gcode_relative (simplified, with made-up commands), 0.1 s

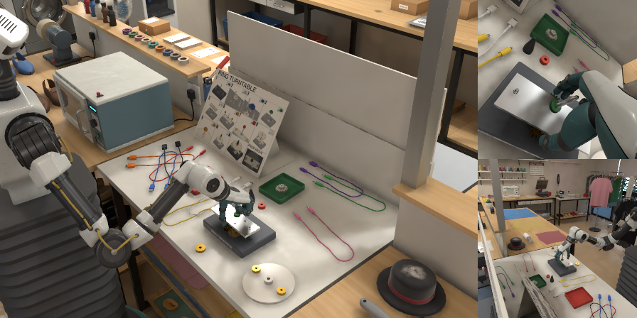R 495 -343 934, -1 0 -100, 99 12 -1, 70, tips 15 4 124, 24 89 125, 6 89 126, -10 40 66, -21 39 60. Camera -87 -1423 1955, 41 73 -55, 86 -51 -5

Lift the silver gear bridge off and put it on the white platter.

G91 G1 X0.0 Y0.0 Z0.0 A0.0 B0.0 C0.0 S60.8
M100 (thumb) 0.0 2.5 0.0
M100 (index) 0.0 -2.6 0.0
M100 (middle) 0.0 -2.6 0.0
